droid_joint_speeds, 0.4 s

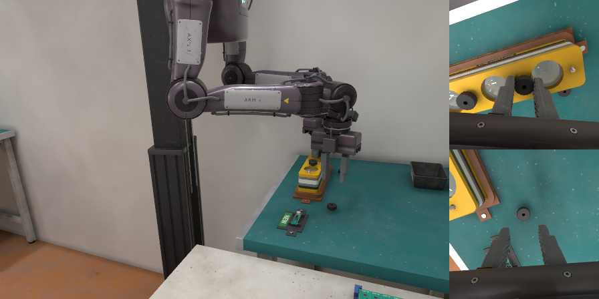R joints -12 3 -13 103 -5 -90 -45, 377 -148 97, 0 0 -100, 89 -46 0, 36. L joints -5 3 -19 95 -62 -89 -134, 348 66 89, 0 0 -100, 57 82 0, 23. Torso joints 902. Base. Camera 278 -992 446, -21 93 -31, 98 20 -5

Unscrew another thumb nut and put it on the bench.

[0.00, 0.00, 0.00, 0.00, 0.00, 0.00, 0.00, 0.67, -0.15, 0.06, -0.13, 0.15, 0.95, 0.00, 1.30, 0.86, 0.000, 0.000, 0.000, 0.000]
